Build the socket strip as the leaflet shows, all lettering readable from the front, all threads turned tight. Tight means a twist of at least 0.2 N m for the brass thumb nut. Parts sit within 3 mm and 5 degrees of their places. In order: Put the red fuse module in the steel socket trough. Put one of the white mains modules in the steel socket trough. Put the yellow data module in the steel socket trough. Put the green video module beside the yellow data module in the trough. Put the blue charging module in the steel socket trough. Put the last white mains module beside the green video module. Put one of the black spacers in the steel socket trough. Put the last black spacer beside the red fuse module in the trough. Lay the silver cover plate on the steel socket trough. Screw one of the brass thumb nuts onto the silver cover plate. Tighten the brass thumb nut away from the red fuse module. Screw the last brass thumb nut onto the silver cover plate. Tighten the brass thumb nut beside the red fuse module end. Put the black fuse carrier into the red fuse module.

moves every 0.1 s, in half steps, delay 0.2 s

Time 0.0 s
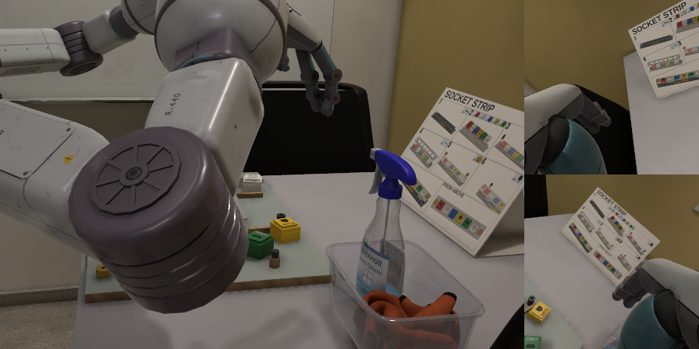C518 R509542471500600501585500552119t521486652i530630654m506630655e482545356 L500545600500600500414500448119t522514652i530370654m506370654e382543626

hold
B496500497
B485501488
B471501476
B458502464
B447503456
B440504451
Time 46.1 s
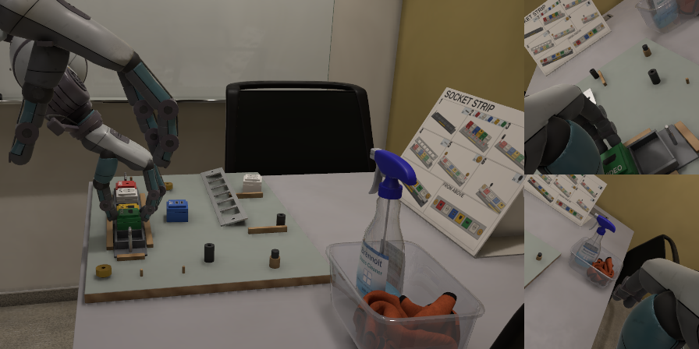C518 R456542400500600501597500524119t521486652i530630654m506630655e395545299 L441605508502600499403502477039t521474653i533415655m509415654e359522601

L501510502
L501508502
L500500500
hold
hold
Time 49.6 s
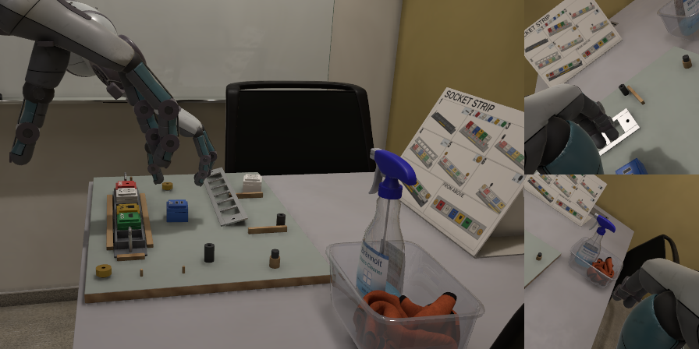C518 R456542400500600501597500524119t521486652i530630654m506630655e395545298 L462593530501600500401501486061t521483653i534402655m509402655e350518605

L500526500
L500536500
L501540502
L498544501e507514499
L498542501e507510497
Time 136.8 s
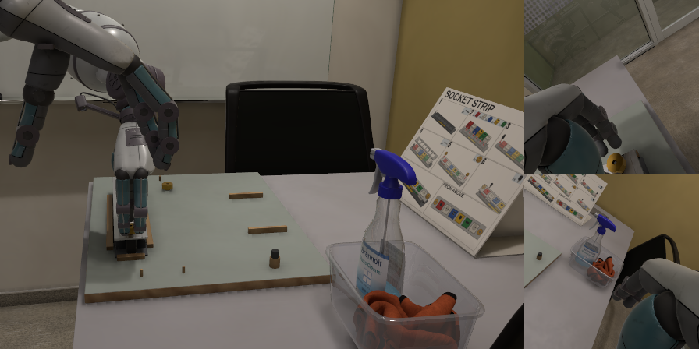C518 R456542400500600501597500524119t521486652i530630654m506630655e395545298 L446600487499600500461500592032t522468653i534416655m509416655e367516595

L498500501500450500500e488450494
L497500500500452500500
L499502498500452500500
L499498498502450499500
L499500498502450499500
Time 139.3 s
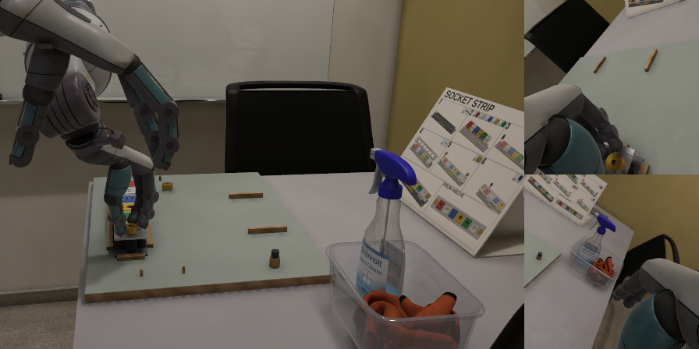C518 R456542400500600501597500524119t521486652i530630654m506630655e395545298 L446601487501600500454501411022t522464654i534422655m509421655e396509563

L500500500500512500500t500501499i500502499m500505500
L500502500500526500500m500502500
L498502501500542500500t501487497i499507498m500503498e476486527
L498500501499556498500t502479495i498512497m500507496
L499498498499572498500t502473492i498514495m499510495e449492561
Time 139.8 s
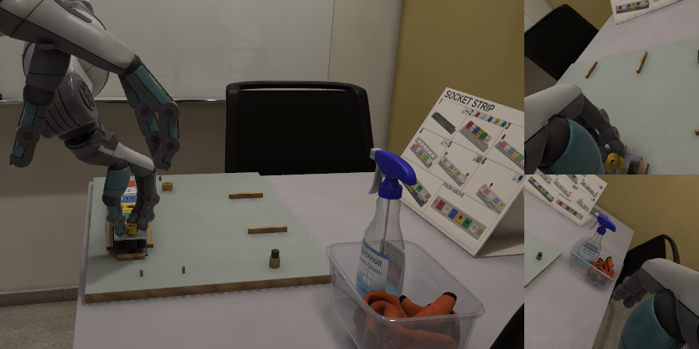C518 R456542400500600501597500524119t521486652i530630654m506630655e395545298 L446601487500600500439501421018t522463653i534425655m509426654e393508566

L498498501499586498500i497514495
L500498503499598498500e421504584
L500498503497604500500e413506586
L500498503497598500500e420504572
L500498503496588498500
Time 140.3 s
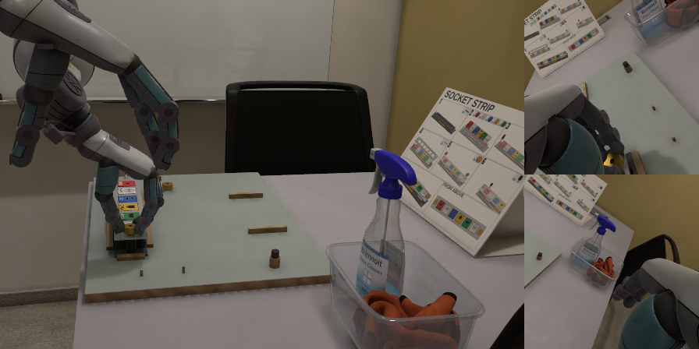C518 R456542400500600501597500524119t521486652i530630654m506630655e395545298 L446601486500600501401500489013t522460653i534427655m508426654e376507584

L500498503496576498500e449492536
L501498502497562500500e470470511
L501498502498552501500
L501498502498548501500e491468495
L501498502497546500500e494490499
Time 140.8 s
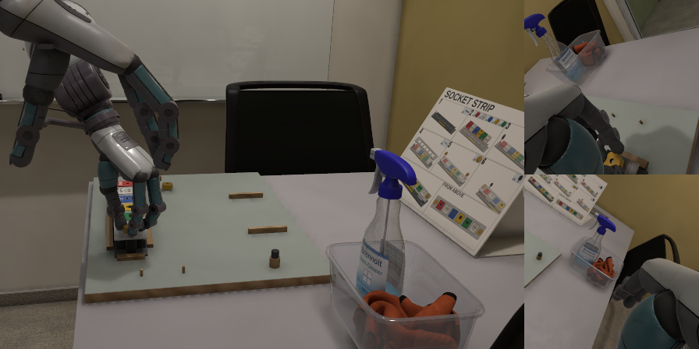C518 R456542400500600501597500524119t521486652i530630654m506630655e395545298 L446602487501600500413500549013t522460653i534426655m508426654e367505591

L503496500497546500500e496522511
L504498502498546501500
L503498503498546501500
L501496502500546500500
L503498500500546500500t500477492i497515495
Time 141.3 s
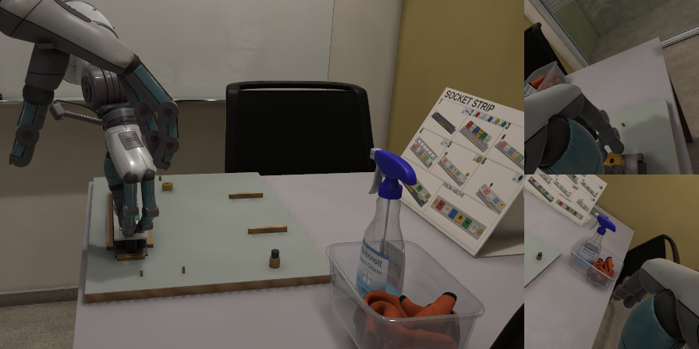C518 R456542400500600501597500524119t521486652i530630654m506630655e395545298 L446602487500600499444501583013t523460653i534426655m508426654e366508593

L503498500498556501500
L501496502498566501500e529564492
L503498500500570500500
L503498500500582500500e554544465
L503498500500598500500e573538444
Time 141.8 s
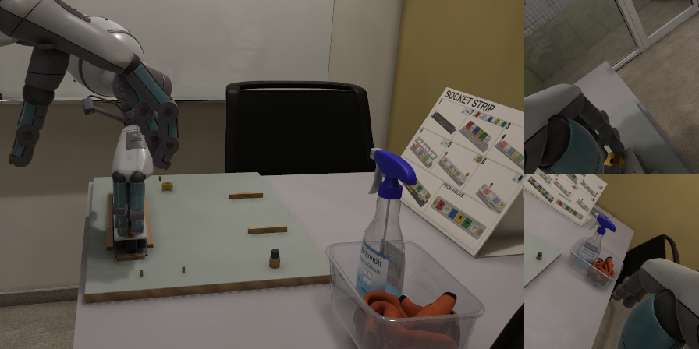C518 R456542400500600501597500524119t521486652i530630654m506630655e395545298 L446602487500600499495501600013t522460653i534426655m508426654e372525593

L504498499501608502500e583528428
L504498499503610500500e586512415
L502498499503606500500
L502498499503596500500e567498420
L502498499503582500500
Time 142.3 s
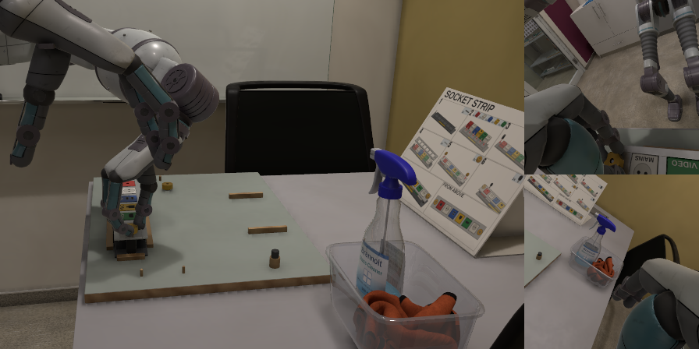C518 R456542399500600500597500524119t521486652i530630654m506630655e395545298 L446602487500600498578501562013t522459653i534426655m508426654e390532576

L502498499504570499500e542490443
L502498499504554499500
L500498500504540499500
L500498500503522500500
L500498500503508500500t500478492m500509496
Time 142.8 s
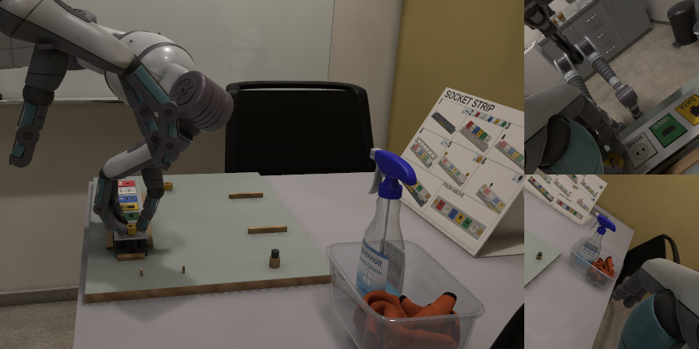C518 R456542399500600501597500524119t521486652i530630654m506630655e395545298 L447602487499600499600501509013t521459653i534427655m508426654e399531564

Lt500483495i498512496m501507498
Lt500484496m501506498
Lt500484495
hold
Lt500490497i498507497m500504498
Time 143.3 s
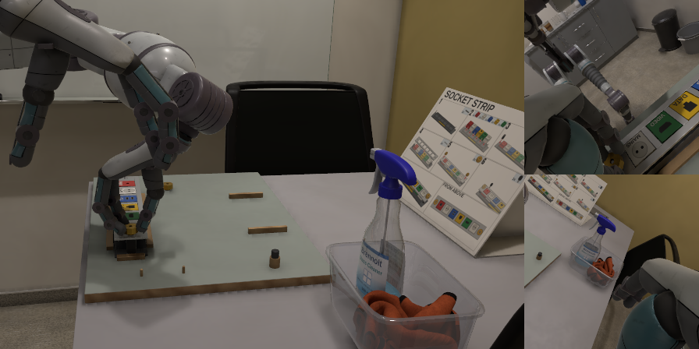C518 R456542399500600501597500524119t521486652i530630654m506630655e395545298 L446601487499600500600501505014t521460653i535427655m509425655e400531563

L501496502t500498500i500501500m500501500
Lt500501500i500499500m500499500
L500494500
L500494500500492500500t500501500i500499500
L501494502500470500500m500500499e488494517
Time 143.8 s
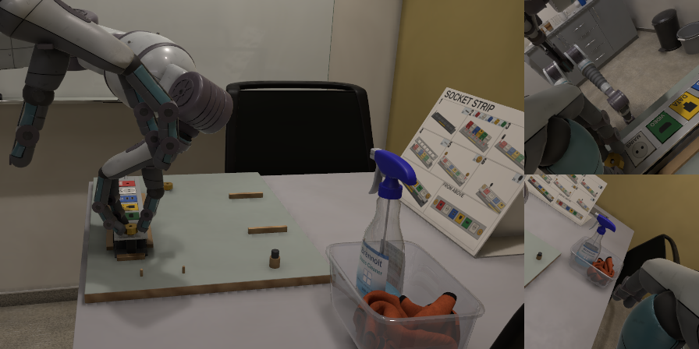C518 R456542399500600501597500524119t521486652i530630654m506630655e395545298 L447601487499600501600501505018t520462653i535425656m509423655e400531563

L501496502500444500500t501504500i499496500m500496500
L498498501500414500500t501507500i500490499m500492499e455504562
L498500501498394501500i499488498m500492499e439500577
L500498503498386501500t500503500i499493499m500496500
L498498501497386500500i499499500e418488586
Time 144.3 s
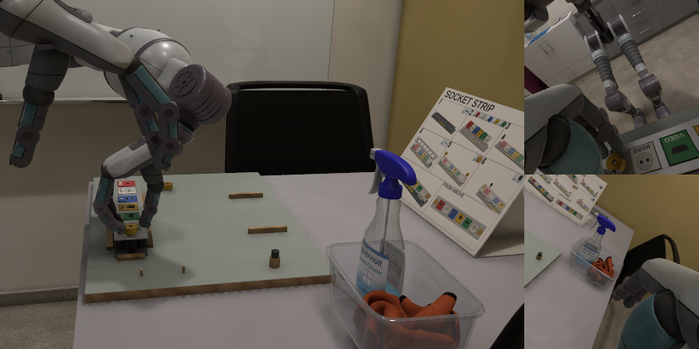C518 R456542400500600501597500524119t521486652i530630654m506630655e395545298 L447600487499600501580500561031t521468653i535416655m509416654e392530574

L496502501497388500500
L498500501497394500500i500502500e419468568
L497498500496408498500
L497498500497420497500e445450537
L496502498499428498500
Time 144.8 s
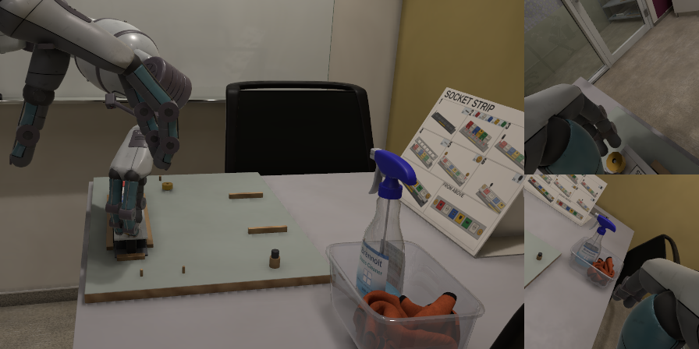C518 R456542400500600501597500524119t521486652i530630654m506630655e395545298 L447600487498600501502499600033t521468653i534415654m509415655e376525590

L499500498499438498500e471434505
L499498498499446498500
L499500498499450498500
L496502498499452498500e491460492
L497500500500452500500e491496505
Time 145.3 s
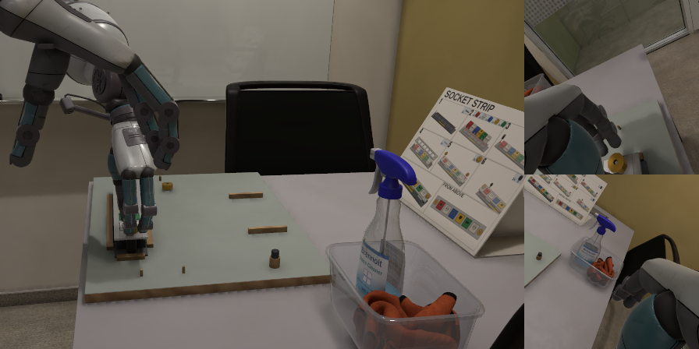C518 R456542400500600501597500524119t521486652i530630654m506630655e395545298 L446600487499600500446500584033t521468653i534415654m509415655e366510593

L498502501500450500500
L500500500500448500500
L499500498502448499500
L500500497502444499500
L500502497502432499500
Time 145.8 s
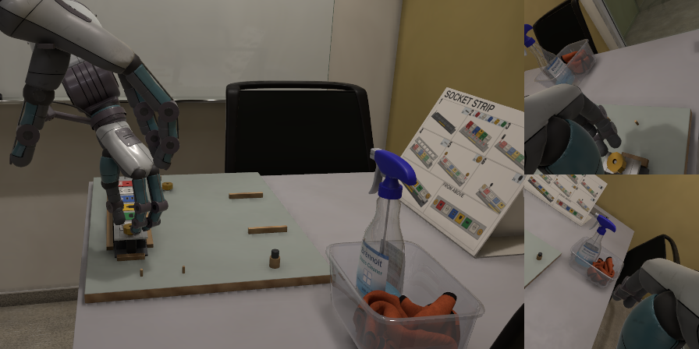C518 R456542400500600501597500524119t521486652i530630654m506630655e395545298 L446600487500600499412500547033t521468653i534415654m509415655e365507593

L499502498500422500500e546506465
L499502498501412502500
L500500497503400500500e582492426
L500502497504392502500e592488408
L500502497504390502500
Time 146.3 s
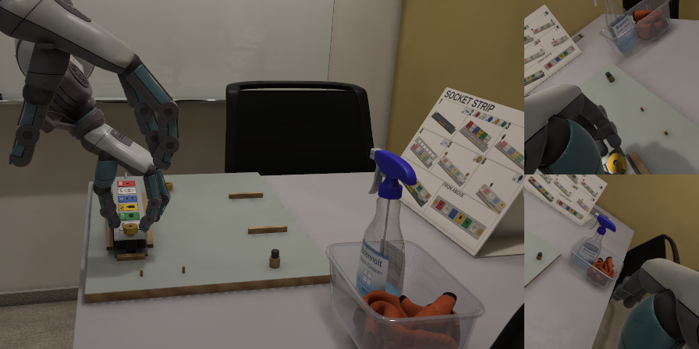C518 R456542400500600500597500524119t521486652i530630654m506630655e395545298 L446600487501600498404500474033t521468653i534415654m509415655e378508583

L500502497504398502500e580502408
L499502498505418503500
L497500500505446503500
L497502500504476502500
hold
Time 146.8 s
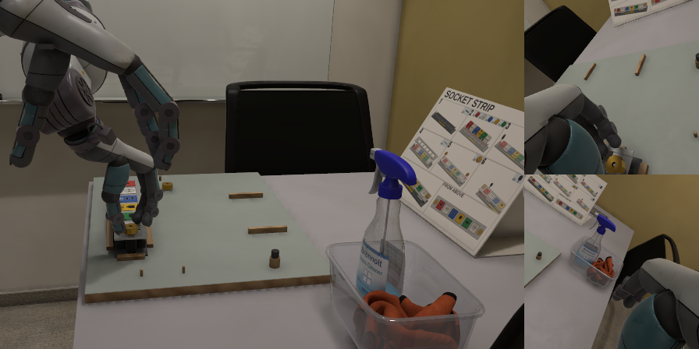C518 R456542399500600500597500524119t521486652i530630654m506630655e395545298 L446600487502600499449500414033t521468653i534415654m509415655e393509567

L497500500501500502500
hold
L500502500t500496500i500502500m500504500
L500504500t500494500i500504500m500506500
L500506500i500504500
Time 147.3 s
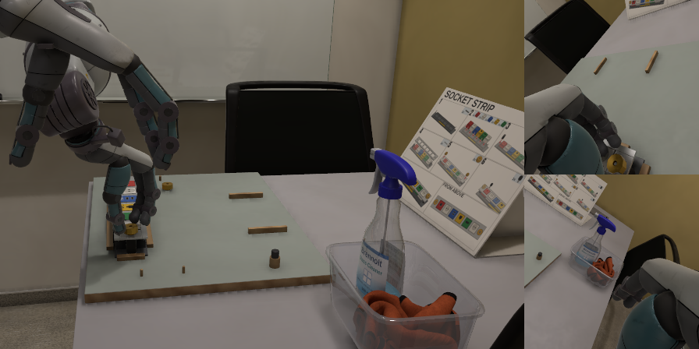C518 R456542399500600501597500524119t521486652i530630654m506630655e395545298 L446600487501600501454501411032t521468653i534416654m509416655e396510564

L499506498t500495500i500504500m500506500
Lt501500500i500504500m500506500
L500502500i500504501m500506500
L501502502500506500500i500504500m500501499
L500502500500516500500i500505500
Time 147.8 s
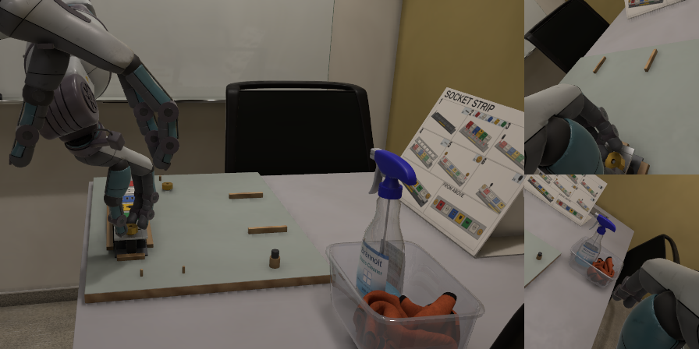C518 R456542399500600501597500524119t521486652i530630654m506630655e395545298 L446601486501600501454501411020t521464654i534422655m509424655e396510563

L499500498500532500500i500507499e482490522
L500500500498548501500t500495499i500503499m500503499
L498500501498562501500t501486496i499507497m499507497e459492548
L498500501499578498500t502477493i498510496m499511496e443492566
L498500501499592498500t501476492i497511496m499511496e429496578
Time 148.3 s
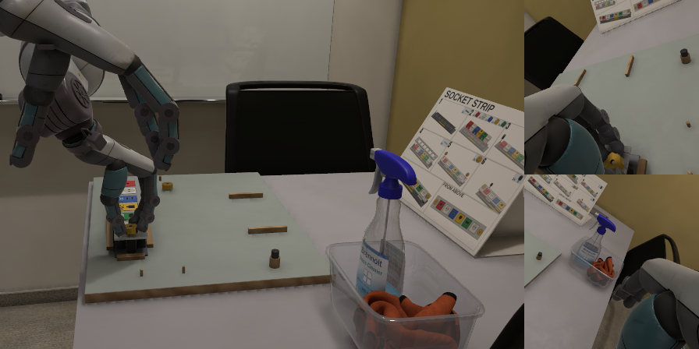C518 R456542399500600501597500524119t521486652i530630654m506630655e395545298 L446601487500600501427501432016t522462653i534426654m509426654e390509571

L498498501497602500500e415502586
L498498501497602500500
L500498503496594498500i498512496e423508567
L500498503496586498500m500511495
L500498503497572500500e458476524
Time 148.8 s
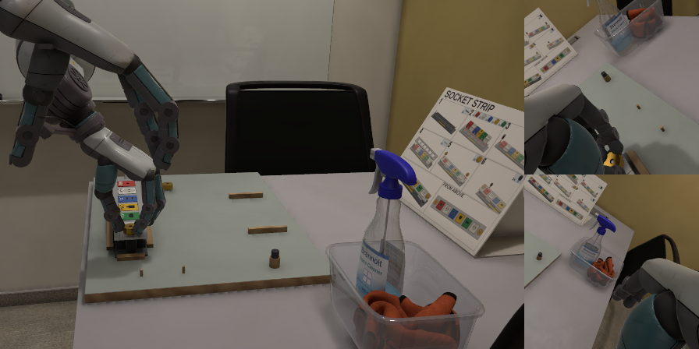C518 R456542400500600501597500524119t521486652i530630654m506630655e395545298 L446602487500600501401500513014t523460653i533426654m508426654e372509589

L501498502496558501500e477464503
L500498500496552501500
L500498500497550500500
L501498502499548498500
L503498500500546500500e500526510
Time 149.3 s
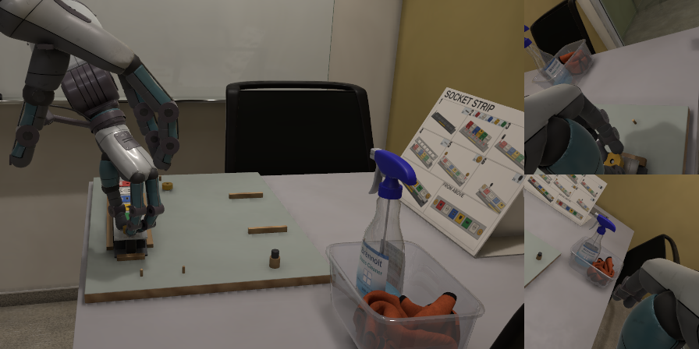C518 R456542400500600501597500524119t521486652i530630654m506630655e395545298 L446602487500600499423501564013t523460653i534426654m508426654e365503592

L503498500500546500500t499479493i498511496e500570523
L501498502498546501500e502590524
Re500500500 L501498502498546501500e505588519
L501498502498552501500
L501498502500562500500
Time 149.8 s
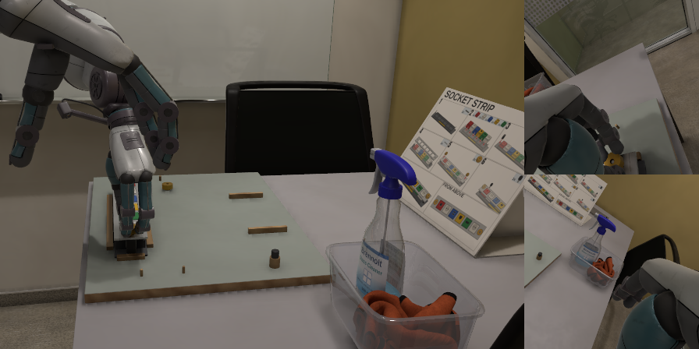C518 R456542400500600501597500524119t521486652i530630654m506630655e395545298 L446602487500600499456501590014t523460653i534426654m508426654e366519596

L501498502500570500500e536552481
L503498500500582500500
L503498500500596500500e570536446
L503498500501606502500
L503498500503610500500e587510417
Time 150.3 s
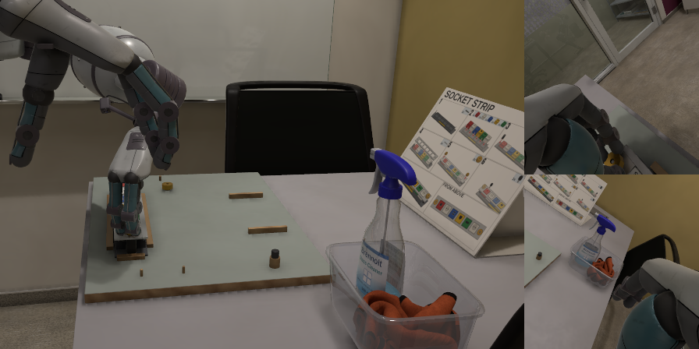C518 R456542400500600500597500524119t521486652i530630654m506630655e395545298 L446602487500600499515501599014t522460653i534426654m508426654e373531592

L502498499503606500500
L502498499503600500500e572492417
L502498499503588500500e558478428
L500498500504574499500e543476442
L500498500504558499500
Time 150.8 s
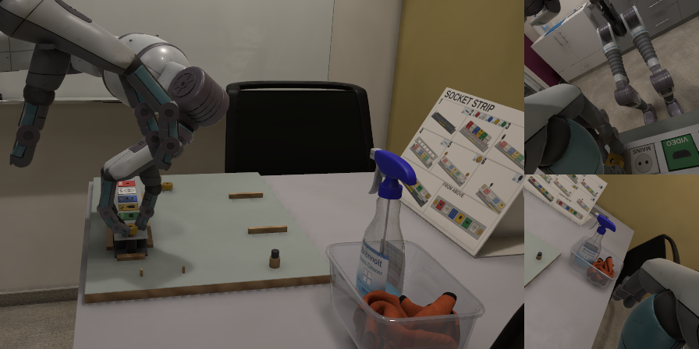C518 R456542400500600500597500524119t521486652i530630654m506630655e395545298 L446602487499600498592501539013t522460653i534426654m508426654e395533570

L500498500504544499500t498479493
L500498500503528500500e516488475
hold
hold
hold
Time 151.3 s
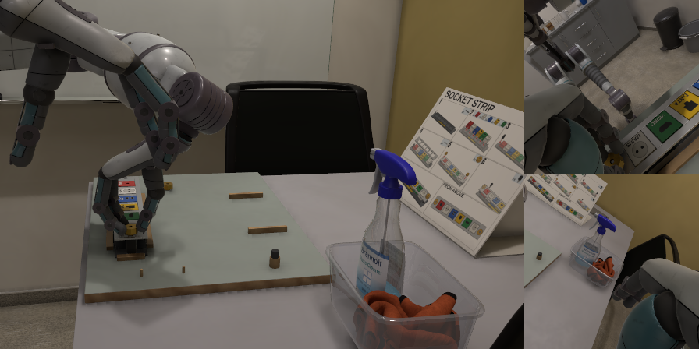C518 R456542400500600501597500524119t521486652i530630654m506630655e395545298 L446602487499600499600501505014t522460653i534426654m508426654e400531563

hold
Lt499489497i499505498m500506497
L500496500502500499500t501500500i500501500m500501500
L500494500t500501500i500499500m500499500
L500492500500496500500
L501492502500478500500t499500500i500499500m500499500
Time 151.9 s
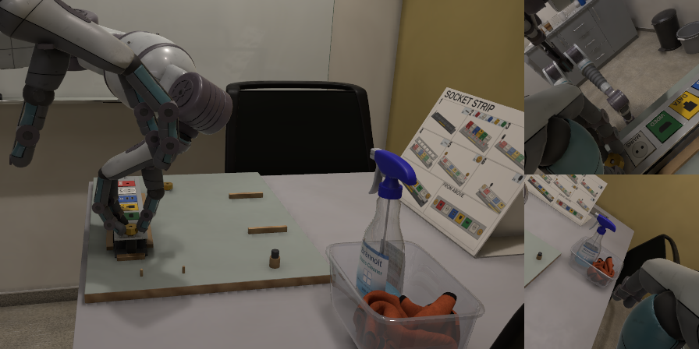C518 R456542400500600501597500524119t521486652i530630654m506630655e395545298 L446601487499600500600501505017t522462653i534425655m508425655e400531563

L501496502500452500500t500501500m500499500
L498500501500422500500t500505500i500495500m500495500e465504552
L498500504500398500500t500507500i499491500m500492500
L498498504498388501500t500505500i499491500e430498585
L498498501497386500500i500496500
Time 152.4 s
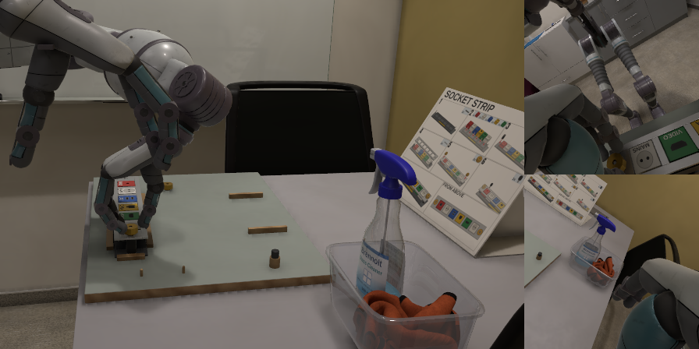C518 R456543399500600501597500524119t521486652i530630654m506630655e395545298 L446600487499600501589500547022t522464653i534422655m508422654e396531569

L498500501497388500500e414486585
L498500501497392500500e417472572
L498500501496404498500
L497496500496416498500m501500500e439458542
L494502499497424500500
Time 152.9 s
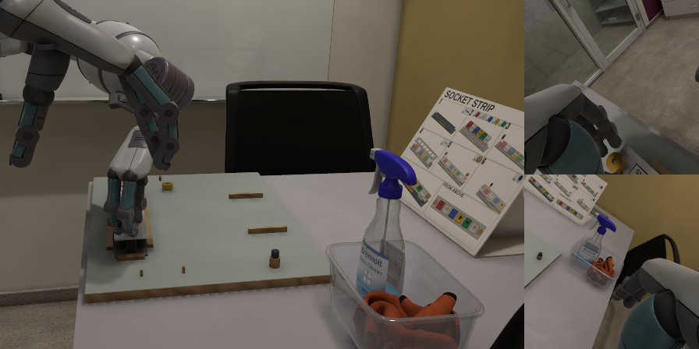C518 R456542400500600501597499524119t521486652i530630654m506630655e395544298 L447600487499600501500499600032t521468653i534416655m508416655e373525592

L499500498499434498500e464436513
L499500498499444498500
L497500500499450498500
L497502500499452498500e489454493
L499500498502452499500
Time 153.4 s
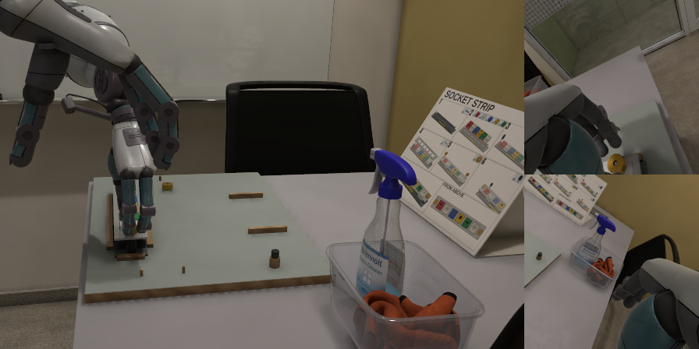C518 R456542399500600501597500524119t521486652i530630654m506630655e395545298 L446600487499600499444500583032t521468653i534416655m509416655e365510594

L499500498502450499500
L499500498500450500500
L499502498500450500500
L500500500502448499500
L500500500502438499500
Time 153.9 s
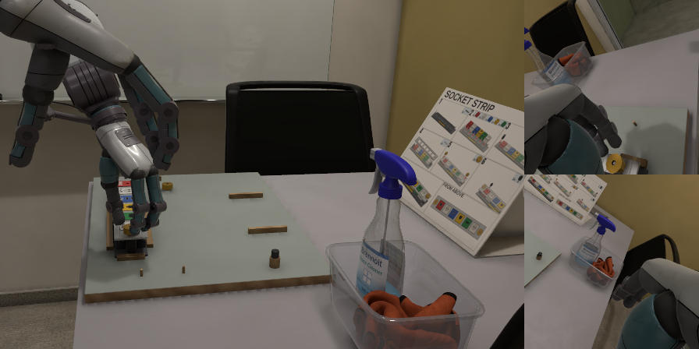C518 R456542399500600501597500524119t521486652i530630654m506630655e395545298 L446600487500600499413500550032t521468653i534416655m509416655e365505593

L499500498500426500500e538510474
L500500497500416500500e556498455
L500502497503402500500e579488429
L500502497504392502500
L500502497504388502500e595498401
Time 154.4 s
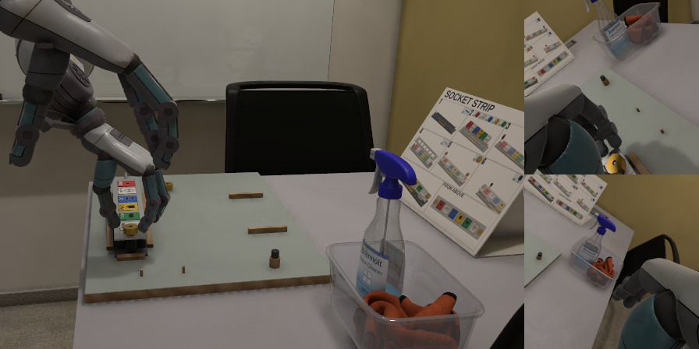C518 R456542400500600500597500524119t521486652i530630654m506630655e395545298 L446600487501600498402501480032t521468653i534416655m509416655e377507584

L499502498504392502500e584500404
L499500498504412502500
L499500498505436503500
L497502500504466505500
hold
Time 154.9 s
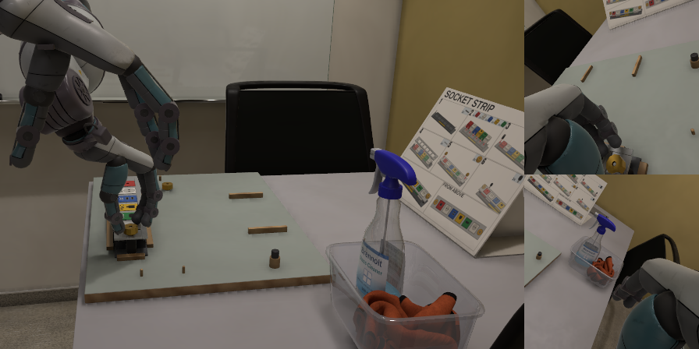C518 R456542399500600500597500524119t521486652i530630654m506630655e395545298 L446600486502600499451501413032t521468653i534416655m509416655e394509565

hold
hold
L500502500t500498500i500502500m500502500
L502504499500500500500t500496500i500505500m500505500e502498496
L502506499t500496500m500505500e502496496
L500506500t500496500i500505500m500505500
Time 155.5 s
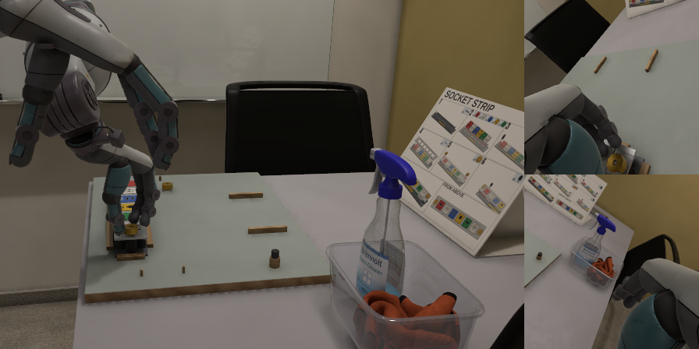C518 R456542399500600501597500524119t521486652i530630654m506630655e395545298 L446600486501600500455501411030t521467653i534417655m509417655e396509563

Lt500497500i500505500m500505500
L500502500500502500500t500497500i500505500m500505500
L500500500500512500500t500501500i500505500m500506500
L500500500500526500500t500496499i499502499m499502499
L500500500500542500500t501486497i498506498m499506497
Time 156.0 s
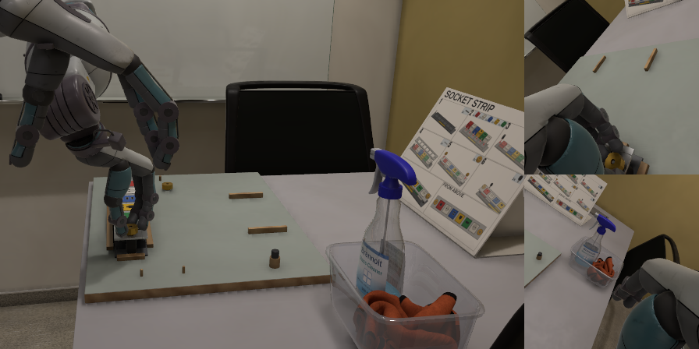C518 R456542400500600501597500524119t521486652i530630654m506630655e395545298 L446601486501600500453501412019t522463653i534424655m509424655e395509563

L500500500499556498500t502477493i498509496m499509495e464488542
L498500501499572498500t502477492i498511496m500510495
L500500503499586498500t501477492i498512496m500511495e435498573
L501500502497598500500e421502584
L501498502497604500500e414506585
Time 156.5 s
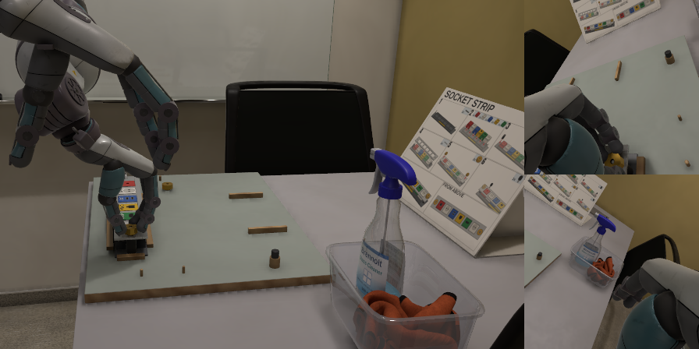C518 R456542399500600501597500524119t521486652i530630654m506630655e395545298 L446602486501600501416501445014t523460652i533425654m509426654e385507576

L501498502496598498500e420508572
L501500502496588498500
L501500502497578500500e452492533
L500498500497562500500e472472510
L500498500497550500500e483462498
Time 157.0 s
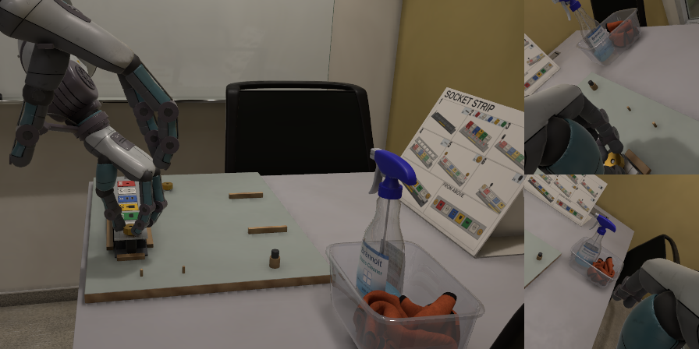C518 R456542400500600501597500524119t521486652i530630654m506630655e395545298 L446602487500600500404500529014t523460653i533425654m509426654e368507591

L500500500497548500500
L502498499498546501500e496492501
L503498500498546501500e497526513
L503498500500546500500
L501498502499546498500
